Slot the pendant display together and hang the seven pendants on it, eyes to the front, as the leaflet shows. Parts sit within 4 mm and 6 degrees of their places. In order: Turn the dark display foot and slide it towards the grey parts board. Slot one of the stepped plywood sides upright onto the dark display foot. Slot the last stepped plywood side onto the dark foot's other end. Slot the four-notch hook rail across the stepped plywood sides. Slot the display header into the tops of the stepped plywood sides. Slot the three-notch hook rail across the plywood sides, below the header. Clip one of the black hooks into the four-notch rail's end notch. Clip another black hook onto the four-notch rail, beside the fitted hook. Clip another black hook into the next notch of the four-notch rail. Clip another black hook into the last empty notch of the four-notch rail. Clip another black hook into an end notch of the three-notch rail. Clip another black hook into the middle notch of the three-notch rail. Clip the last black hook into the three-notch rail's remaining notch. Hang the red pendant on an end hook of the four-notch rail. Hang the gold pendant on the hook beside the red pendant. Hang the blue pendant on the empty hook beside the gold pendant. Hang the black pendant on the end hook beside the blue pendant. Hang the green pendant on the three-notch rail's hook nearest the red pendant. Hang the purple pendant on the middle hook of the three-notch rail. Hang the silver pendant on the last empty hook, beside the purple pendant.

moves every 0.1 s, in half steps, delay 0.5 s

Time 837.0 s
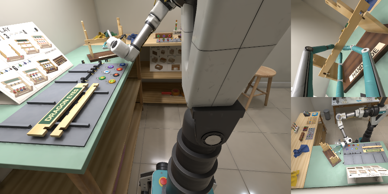C536 R430553501455503589501600496026t500474699i513510698m489510698e530495458

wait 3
R501500498501500498500i499494498m502491498
R501504498
R501508498
R501512498
R502516497
R502518497
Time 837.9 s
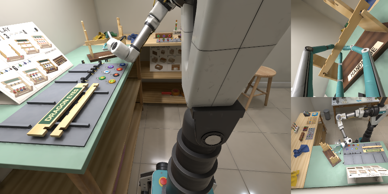C536 R430554501455504589501600496026t500474699i513510698m489510698e530495458

hold
R501506498
hold
hold
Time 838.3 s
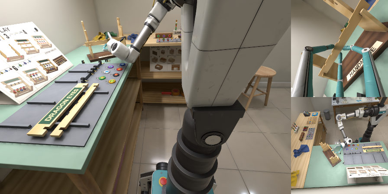C536 R430556501455504589501600497026t500474699i513510697m488510698e528496458

hold
Rt500507499i500496500m501493499
Rt500503500i500499500m500498500
Rt500499500i501500500m499500500
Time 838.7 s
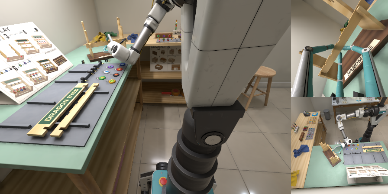C536 R430558501455503589501600497026t500474699i513510697m488510698e527497458

Ri501501500m499501500
Rt500498500i502501500m498501500
Rt500498500i503501500m497501500
Rt500495500i507503500m492503500
Rt500494500i511504501m487505501
Rt500497500i510504502m488504501
Rt500501500i507502501
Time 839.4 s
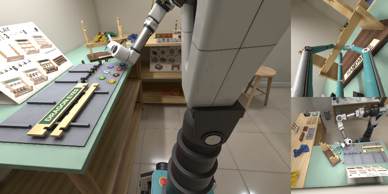C536 R430559501455504589501600497029t500472700i514511698m488511698e527497458

R503498495
R511496481t500501500
R520496463m499500500
R524494454
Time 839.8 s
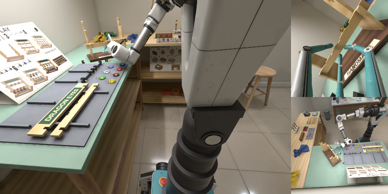C536 R429559501455504589501600497047t500466700i523515698m477515699e527497458

R524494454
R518494466
hold
hold
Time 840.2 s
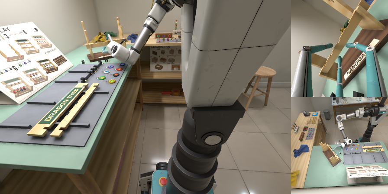C536 R430559499455504589501600497052t500467700i528516699m472517699e527497458

hold
hold
R501496491496494499500
R502496482488488499500
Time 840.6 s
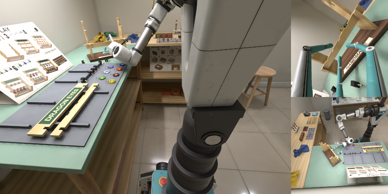C536 R433558493455504589502600497053t500467700i528516699m472517699e528497458

R504494469479478498500
R503492456471468500500
R504488440462456499500
R504488427454446500500t500497500i503502501m497501501e637438480
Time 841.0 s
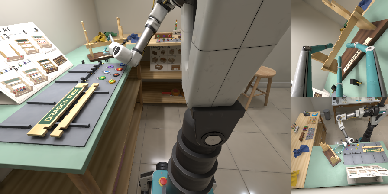C536 R433558493454504589502600496053t500467700i528516699m472517699e528496458

R504486413448438498500t500492500i508504501m493504501e650432469
R503486403443432498500t500487500i512507500m488507500e645436458
R500486396443428495500t500487500i512507500m488507500e636450453
R501486392444426493500e620476451
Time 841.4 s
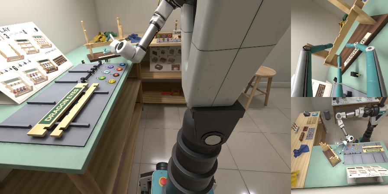C536 R433559487442516580504599483053t500467700i528516699m472517699e540492458

R501492392447428488500i503502500m497502500e601520455
R499498395452430482500
R493502389457430478500e546582478
R486500379459426475500e501580498
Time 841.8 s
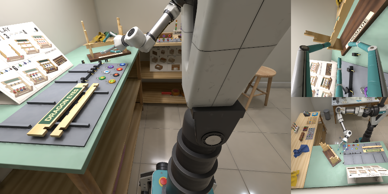C536 R431558471420535549514590459080t500454700i540523700m460523700e562483453

R474496361463422470500
R463490344469420464500
R458488327477426455500
R459488312488432446500
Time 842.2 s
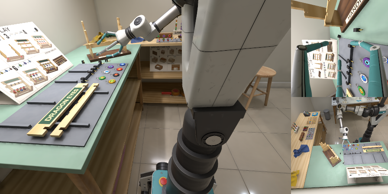C536 R430559452413549506538575446086t500451700i543525700m457525700e575486447

R459488300502444441500
R463488295517454436500
R469486297531468437500e262520515
R473484302543480440500e242510489
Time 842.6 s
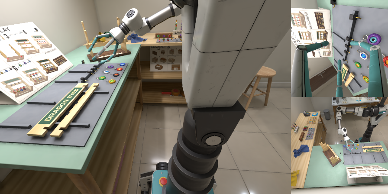C536 R426559427429560464570557457086t500451700i543525700m457525700e564490452

R477480313552488446500e226488458
R485480320557496452500
R488480332560500458500
R494480353557502466500
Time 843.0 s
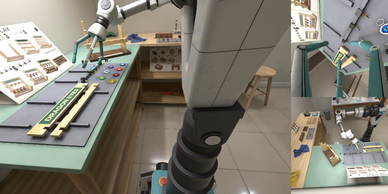C536 R422559395464579451593531482086t500451700i543525700m457525700e532490459

R500484376549502475500
R501488409537502484500
R501492438526502491500
R502496465
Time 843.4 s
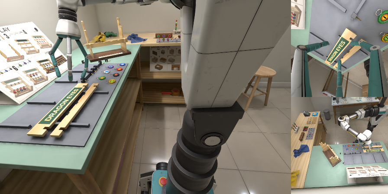C536 R421558368491596474599507492086t500451700i543525700m457525700e489487450

hold
hold
hold
hold
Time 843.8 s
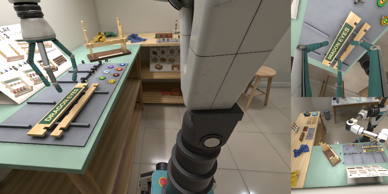C536 R421556353502600497600498492086t500451700i543525700m457525700e463481432

hold
hold
hold
hold
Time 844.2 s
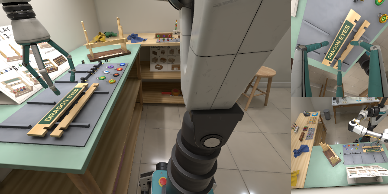C536 R421556351503600500600497491086t500451700i543525700m457525700e461481430

hold
hold
R502498497
R502500497
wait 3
R502516497501500498500
R503536495
R505562493
R506576492498500499500
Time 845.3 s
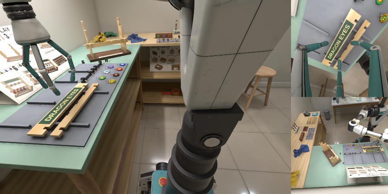C536 R421556351503600500600497491086t500451700i543525700m457525700e461481429

R506574492
R506562495
R505548496500500500500
R504536498
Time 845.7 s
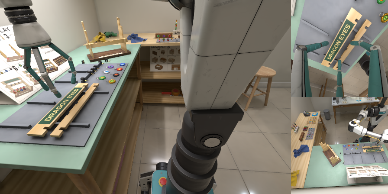C536 R421561351504600500600496491086t500451700i543525700m457525700e460483429

R502522497
R501512498
hold
Rt500503500i498499500m502498500
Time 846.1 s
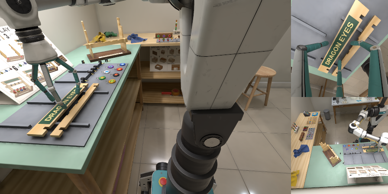C536 R422572350504600499600496491086t500451700i543525700m457525700e459488429

Rt500505500i496497500m504497500
Rt500505500
Rt500505500i496497500m505498500
Rt500505500i495498500m505498500
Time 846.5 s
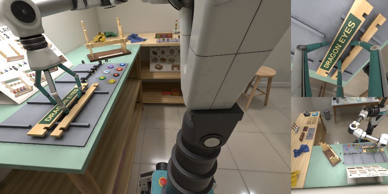C536 R422575350504600499600496491086t500451700i543525700m457525700e459490428

Rt500505500i495498500m505497500
Rt500505500i495498500m505497500
Rt500501500i496497500m505497500
Ri496497500m500499500
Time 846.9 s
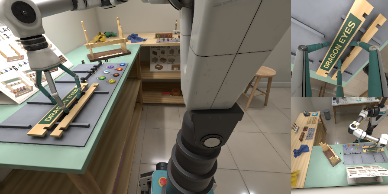C536 R422575350504600499600496491076t500456700i539522700m461522700e459490429

R502498497i496496499
Ri495496499m498500499
Rt500501500
hold
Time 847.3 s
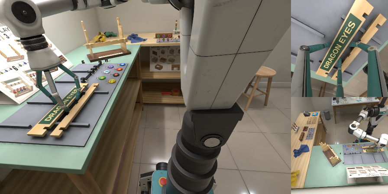C536 R422575350504600499600496491066t500459700i533520700m467520700e459490429

Rt500504499m504497499
Rt500509498i493494498m510494498
Rt500510498i491493498m511493498
R501496498t500511498i491492498m507494499
R501484498t500510499m503494500
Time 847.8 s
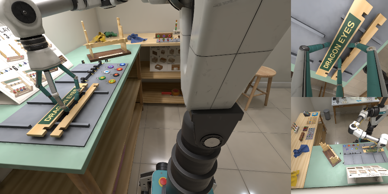C536 R422575350504600499600496491065t500458700i530519699m466520699e459490428

R501472498i496492499m502493500
R501456498i497491499
R501448498i494493498m506494498
R501450498
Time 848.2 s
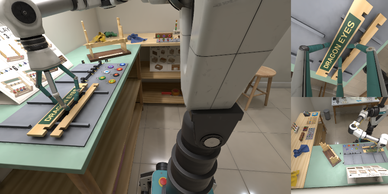C536 R422575350504600499600496491057t500460699i526518699m473519698e459490428

R502458497e503478502
R502472497
hold
hold
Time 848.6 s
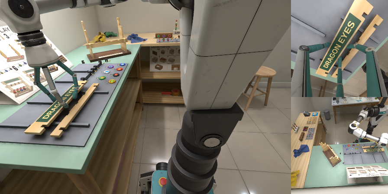C536 R422570350504600499600496491057t500459700i525518699m472518699e459488429

hold
hold
R500488517497498505500i496492499m503494499
R500478539493494510500
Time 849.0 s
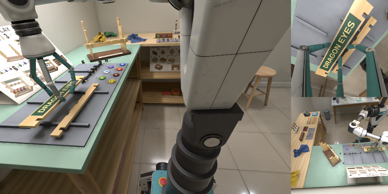C536 R422565350504600499600496491055t500459700i524518698m474518698e460485429

R496460573486490520500
R495448603480486530500
R493438635473482540500
R492434661467478548500
R490432677466476557500
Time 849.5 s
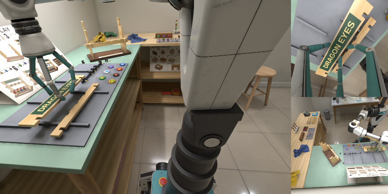C536 R421564352503600498600497492055t500459700i524518699m474518698e462484431

R492436686467478562500
R493438689471482567500
R497440689474488570500
R500442689481494574500
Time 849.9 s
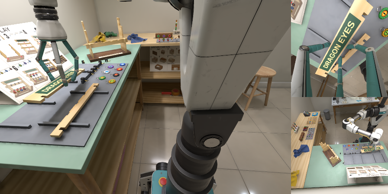C536 R419556370486598484599515500055t500459700i524518699m474518698e487486449

R504442689489504577500i497491498m502493499e699512478
R509442690496516577500e675526467
R514440686503526577500e656546459
R521442679508538573500e639562452
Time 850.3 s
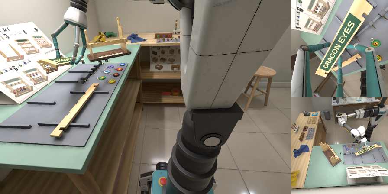C536 R415546397458583464588547505055t500459700i524518699m474518698e527490459

R525444672513548569500e618582447
R527444663518558563500
R525442655521564555500
R523442647522570546500
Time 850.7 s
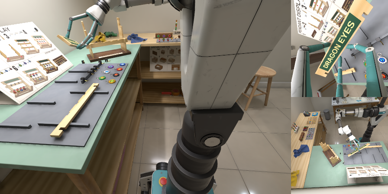C536 R414535426428558463563578498055t500459700i524517698m474517698e556492455

R520440644523574540500
R517440642526578532500
R514442643526582525500e469426525
R509450639524584519500
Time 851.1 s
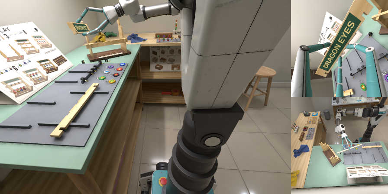C536 R415525454405530490531595492055t500459700i524517698m474517698e573503447

R506462637518586512500
R503480630512584508500
R500494616504580505500t500511498i498492499m501493500
R500504597498570503500
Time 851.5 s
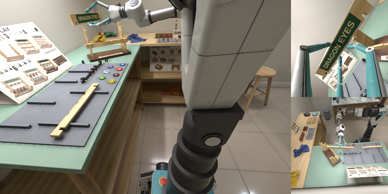C536 R418515480405510531510599497055t500459700i524517698m474517698e575497447

R500510575495558504500
R500510553495544504500
R501506534496530502500
R500500517496518502500
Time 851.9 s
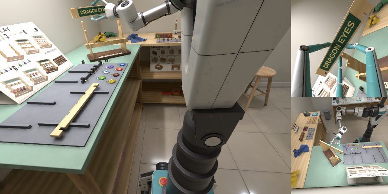C536 R420510504427502568504600502055t500459700i524517698m474517698e561491453

hold
R502496501
R501496498500502500500
hold
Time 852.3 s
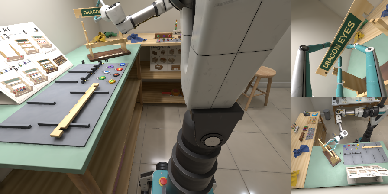C536 R421513516448503585502600498055t500459699i524517698m473517699e548491457

hold
hold
hold
hold
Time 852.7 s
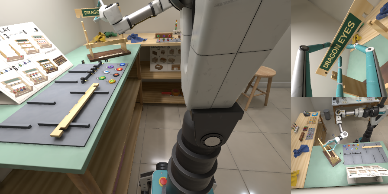C536 R421513517451504587502600497055t500459699i524517698m473517699e545491457

Ri499491499
hold
R501492498
Ri495494499m505495499
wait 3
R503506495502498501500
R503518495
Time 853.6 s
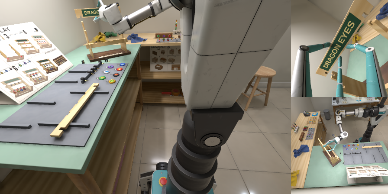C536 R421513517451504587502600497055t500459699i524517698m474517699e545491457

R503526495
R502528497
R501526496
R502522497
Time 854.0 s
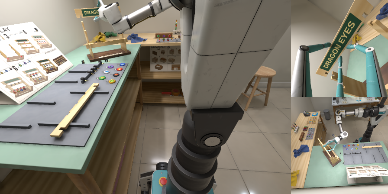C536 R421513517451503587502600497055t500460699i524518699m475518699e545491457

R502514497499500502500
hold
hold
hold
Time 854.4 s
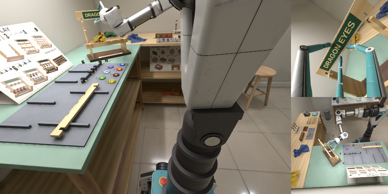C536 R421517517451503587502600498055t500460699i524518699m475519699e545492457

hold
hold
hold
hold
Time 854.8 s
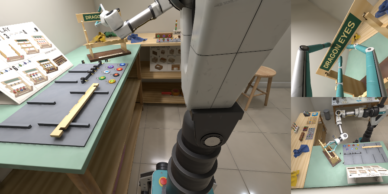C536 R421520517451503587501600497055t500460699i524518699m475519699e544492457

hold
R502498497498500499500
R502502497498500496500
R502506497
R501512498
R501516498
R501520498
R502514497
R502508497
hold
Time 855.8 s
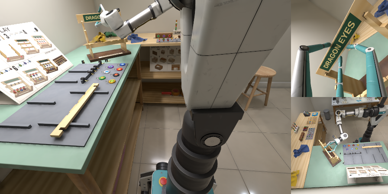C536 R421521517451505587503600496055t500460699i524518699m475519699e544492457

hold
hold
Rt500509499m503494499
Rt500505499i501496499m499497499
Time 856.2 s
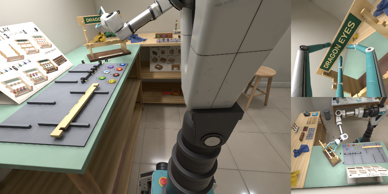C536 R421524517451505587503600496055t500460699i524518699m475519699e543492458

Rt500498500i510501500m490502500
Rt500493501i517505501m485505501
Rt500493500i516505501m485505501
Rt500495500i511504500
Ri503501500m498501500
hold
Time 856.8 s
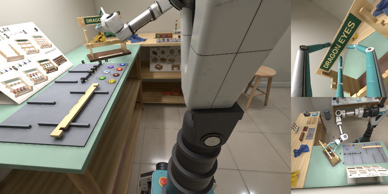C536 R421524517451505587503600496059t500459699i526519698m472519699e543492458

R503496495i499500500
R512496482i499500500
R522494464
R526494455e521504497
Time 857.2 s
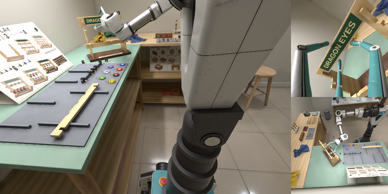C536 R421524517451505587503600496084t500452699i542524699m458524700e543492458

R526492455
R518494466
hold
R507496490
hold
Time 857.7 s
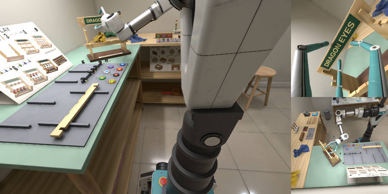C536 R423524513451505587503600496083t500452699i542524699m458524700e545491457

hold
hold
R502500489496494502500t500503500i498499500m502499500
R505504479493486503500t500508500i493496500m507496500
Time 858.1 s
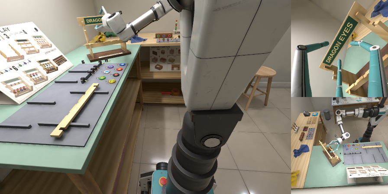C536 R425523509451505587503600496083t500452699i542524699m458524700e547492457

R507510461488474504500t500512500i490494500m510494500
R508518445482460505500t500502500i497498500m503498500e580494479
R510524425477446506500t500507499i491495499m509495499e603492469
R511532409469434506500t500503500i497498500m503498500e620498458
R512538390464426502500t500504499i496498499m505498499e618502452
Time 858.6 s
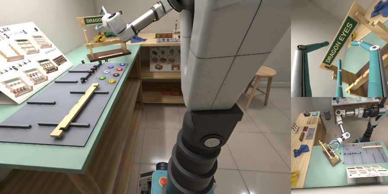C536 R425524509450505586503600495080t500454699i541523699m460523700e548492457

R510544376461422497500t500500501i501501501m499501501e613524448
R507546365461420490500m499501500
R503550357460418485500
R498550354463418477500
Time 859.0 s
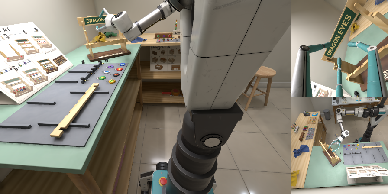C536 R425527500433511573502599486058t500464699i531518699m470517699e562490453

R493548350464416471500
R488540344469418464500
R485534337472420459500
R485528327478426451500
